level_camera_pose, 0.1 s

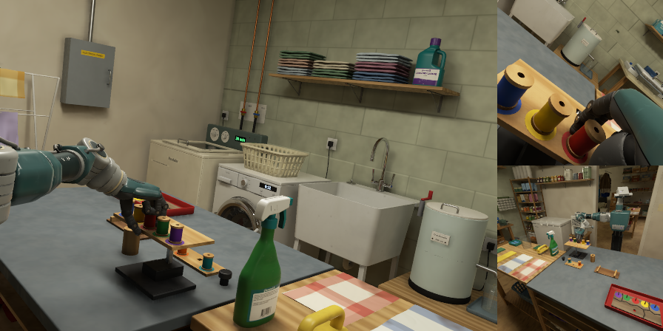R -189 309 932, 25 94 22, 67 -33 66, 31, tips 14 23 124, 24 68 125, 6 69 126, -11 43 56, -22 42 51. Base. Camera 454, 2 15 99, 99 -15 0
R453577483525594522567467566031t500500500i500500500m500500500r500500500l500500500 B500500500

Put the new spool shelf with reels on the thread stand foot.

R453579483525594522567467566017t502521494i499490498m500490497
